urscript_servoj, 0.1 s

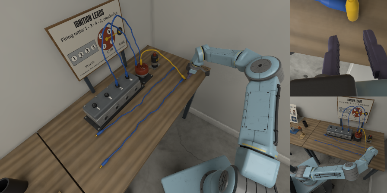R joints 45 66 53 72 -61 69 -72, 682 -183 59, 12 19 -97, 85 -52 0, 32. Torso joints 494. Base. Camera 123 258 711, 60 -13 -79, -29 -95 -6
servoj([0.7852, 1.1507, 0.9320, 1.2484, -1.0575, 1.2056, -1.2588])
rq_move(143)
set_torso([0.494])
set_base([0.000, 0.000, 0.0000])

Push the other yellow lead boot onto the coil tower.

servoj([0.7677, 1.1671, 0.9261, 1.2148, -1.0596, 1.2183, -1.2806])
rq_move(175)
